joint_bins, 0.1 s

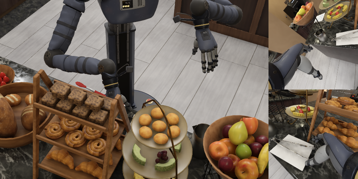R joints 30 35 -37 108 -161 73 -98, 594 -167 114, 24 43 -87, 87 -49 -1, 84, tips 15 -3 125, 24 96 125, 6 97 125, -10 40 66, -21 39 60. L joints 64 40 -47 119 48 -103 56, 528 169 280, 0 0 -100, -100 0 0, 96, tips 15 12 123, 21 -106 124, 4 -106 125, -13 -107 122, -28 -104 102. Torso joints 783. Camera 1524 -438 1249, -67 22 -71, 30 95 1

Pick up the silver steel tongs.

129 129 122 125 126 123 133 224 128 128 128 128 128 128 128 128 128 128 128 128 128 128 128 128 128 128 128 128 128 128 255 128 128 128 128 128 128 128 128 128 128 128 128 128 128 128 128
